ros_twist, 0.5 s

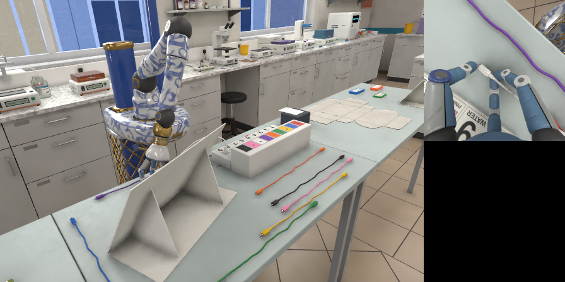R 387 -198 18, 6 -39 -92, -13 91 -40, 24, tips 0 -43 147, 7 4 147, -7 4 147. Base. Camera 1216 -590 593, -69 58 -42, 66 75 -4

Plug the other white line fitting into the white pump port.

twist: {linear: {x: 0.000, y: 0.007, z: 0.023}, angular: {x: -0.68, y: -0.10, z: 0.01}}
gripper: {position: 0.023}
thumb: {thumb_x: 0.000, thumb_y: 0.000, thumb_z: 0.000}
index: {index_x: 0.000, index_y: 0.000, index_z: 0.000}
middle: {middle_x: 0.000, middle_y: 0.000, middle_z: 0.000}
cmd_vel: {linear: {x: 0.000, y: 0.000}, angular: {z: 0.000}}
